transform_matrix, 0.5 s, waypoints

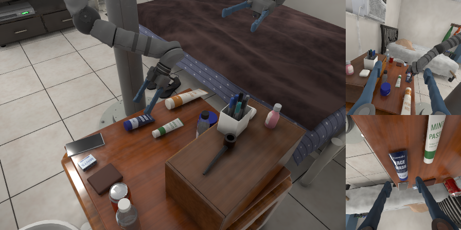R 464 -87 105, 12 -61 -78, 99 17 2, 73. L 491 319 412, 27 -95 -14, -96 -28 7, 124. Camera 1197 -306 812, -63 31 -71, 43 90 1
right matrix: -0.125 0.985 0.119 0.464 0.771 0.172 -0.614 -0.087 -0.625 0.015 -0.780 0.105; gripper: 0.073
left matrix: 0.103 -0.956 0.273 0.491 -0.120 -0.284 -0.951 0.319 0.987 0.065 -0.144 0.412; gripper: 0.124

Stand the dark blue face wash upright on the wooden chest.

right matrix: -0.129 0.985 0.112 0.468 0.756 0.171 -0.632 -0.121 -0.642 0.003 -0.767 0.023
left matrix: 0.103 -0.956 0.274 0.491 -0.120 -0.285 -0.951 0.319 0.987 0.065 -0.144 0.413
